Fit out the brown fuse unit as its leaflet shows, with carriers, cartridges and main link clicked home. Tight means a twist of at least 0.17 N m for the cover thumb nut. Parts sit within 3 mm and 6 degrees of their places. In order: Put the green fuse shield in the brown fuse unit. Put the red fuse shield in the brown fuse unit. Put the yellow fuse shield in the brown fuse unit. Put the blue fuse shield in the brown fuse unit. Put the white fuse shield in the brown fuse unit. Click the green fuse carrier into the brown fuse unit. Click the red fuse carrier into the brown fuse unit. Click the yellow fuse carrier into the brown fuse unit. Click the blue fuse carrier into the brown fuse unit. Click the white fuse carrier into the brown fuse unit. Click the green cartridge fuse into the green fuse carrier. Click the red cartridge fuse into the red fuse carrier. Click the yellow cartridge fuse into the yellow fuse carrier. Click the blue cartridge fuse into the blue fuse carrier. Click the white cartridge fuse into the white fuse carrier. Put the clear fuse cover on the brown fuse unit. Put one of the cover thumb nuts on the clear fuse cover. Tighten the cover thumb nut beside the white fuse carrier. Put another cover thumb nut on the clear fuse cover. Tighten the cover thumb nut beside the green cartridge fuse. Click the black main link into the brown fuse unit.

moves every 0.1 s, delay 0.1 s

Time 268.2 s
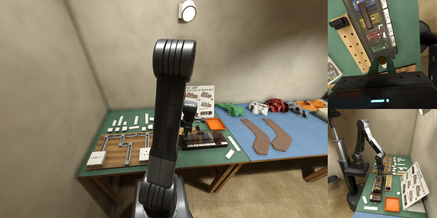C537 R538650374500600500484500401021e507517327

hold
hold
hold
hold
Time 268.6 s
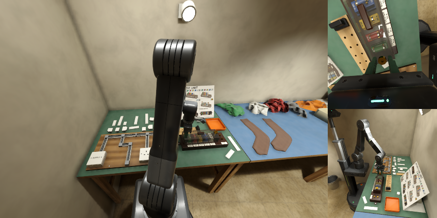C537 R538650374500600500483500401032e507517327

hold
R499491499
R501480501500499500533
R508472507500498500500
R517471515500497500500
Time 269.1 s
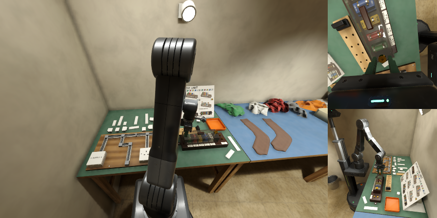C537 R539644374500600500484500401032e506515323

R527484525500494500500
R536499533500491500500
R541508537500490500500
R542510537501490499500
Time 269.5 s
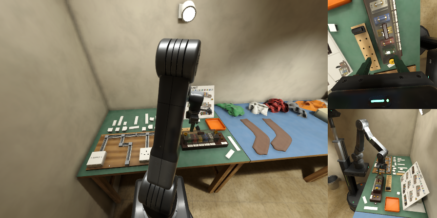C537 R552639386499600500494500400065e514520332

R540512536501490499500
R537516534500490500500
R527525525500493500500
R516533514
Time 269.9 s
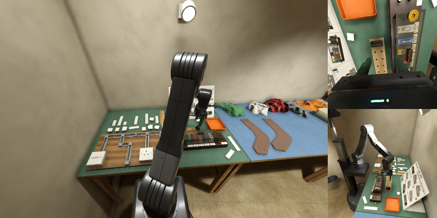C537 R568646401499600499508499400065e524531346

R506529505501499499500
R501520501
R499510499
R499504499
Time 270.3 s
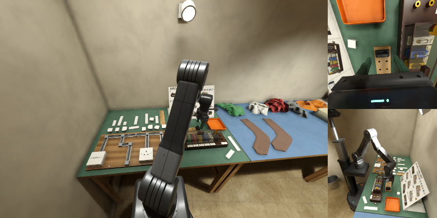C537 R571657403500600500510500400065e527536351

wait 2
R499499499
hold
R499500499
R499506499
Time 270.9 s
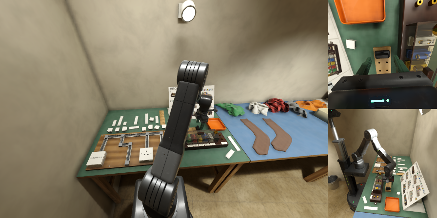C537 R571658403500600500510500400065e527536351

R498513499500501500500
R498520499
R499523499
R499519499
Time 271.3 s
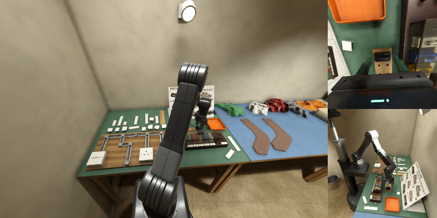C537 R571666403500600500509500400065e529540355

R499512498
R499506499
hold
hold
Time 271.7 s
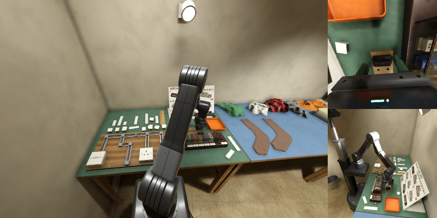C537 R571670403500600500509500400065e530542357

R499499499500500500479
hold
hold
hold
hold
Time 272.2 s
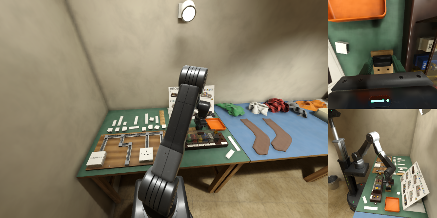C537 R571670403500600500509500400053e530542357

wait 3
R499490499
R500479499
R501463498
R504452496
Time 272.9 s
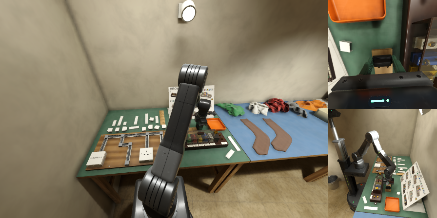C537 R571661403500600500509500400053e528538353

R511447491
R519450486
R528460479
R536471474500501500500
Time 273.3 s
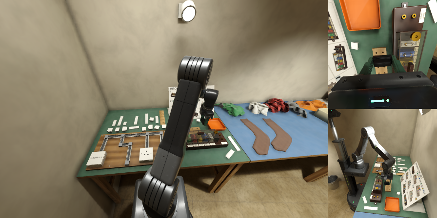C537 R579641397500600500509500400053e528530342

R539482473
R538491473
R535499474
R532507476
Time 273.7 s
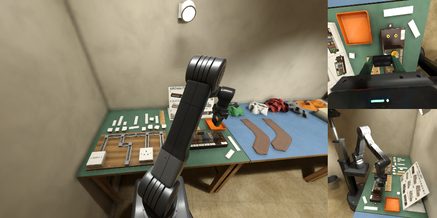C537 R595637386499600500508500400053e535529336

R529521479500501499500
R525534482
R515537488
R505531495
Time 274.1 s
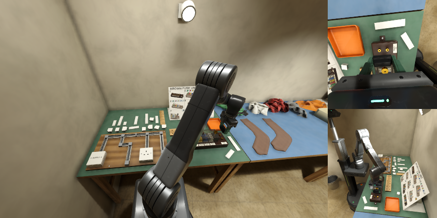C537 R606649379500600500507500400053e544535338

R499519499
R498509499
R499502499
hold
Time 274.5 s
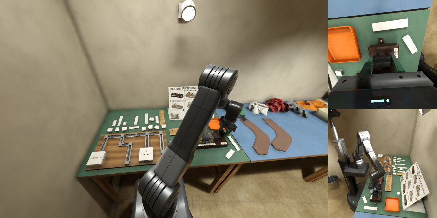C537 R606655379500600500507500400053e545537340

hold
hold
R499503499
R499507500
R499509500
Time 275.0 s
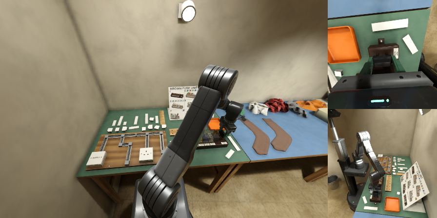C537 R606657379500600500507500400053e546538340

R499509499
R499509499
R499510499
R499510499
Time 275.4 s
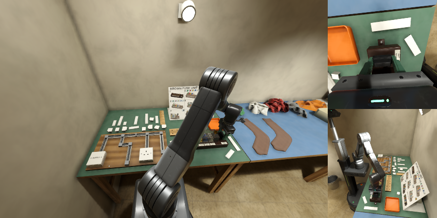C537 R606660379500600500507500400053e547540342

R499514499
R499515499
R498514499
R498508499
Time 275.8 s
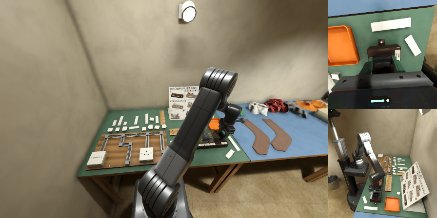C537 R607660379500600500507500400053e548540342

R498503499
R498500499
R498498499
hold
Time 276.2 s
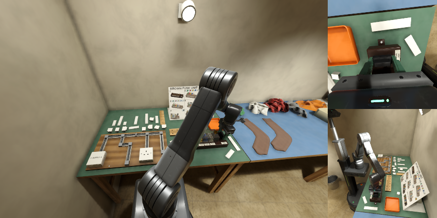C537 R606660379500600500507500400053e547540341

hold
R499497499
hold
hold
R499498499500500500510
R499499499
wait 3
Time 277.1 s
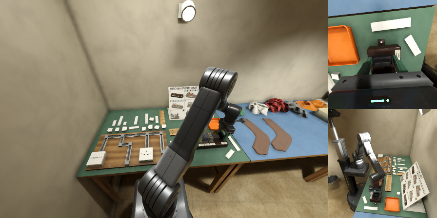C537 R606660379500600500507500400063e547540341

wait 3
R499490499
R499479499
R498464498
R495453496500500500537
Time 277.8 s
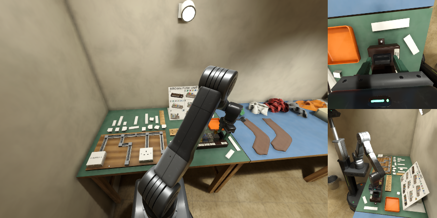C537 R606654379500600500507500400063e544536338

R486451488
R477456480
R472466476
R474476477
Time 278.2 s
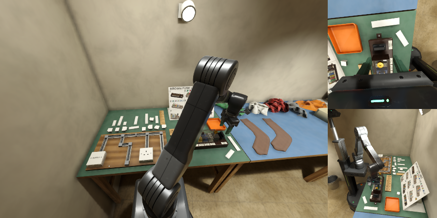C537 R599635373500600500507500400078e533524328

R482487484
R491494491
R496498497
hold
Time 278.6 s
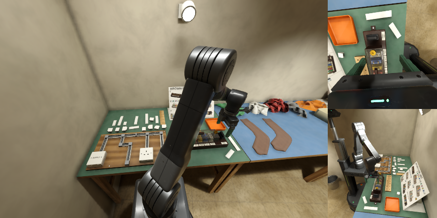C537 R593630368500600500507500400100e529521323

hold
hold
hold
hold
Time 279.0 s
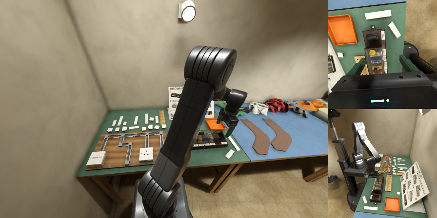C537 R592630368500600500507500400100e529521323

hold
hold
hold
hold
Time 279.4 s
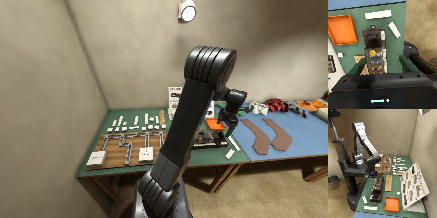C537 R593630368500600500507500400100e529521323

done
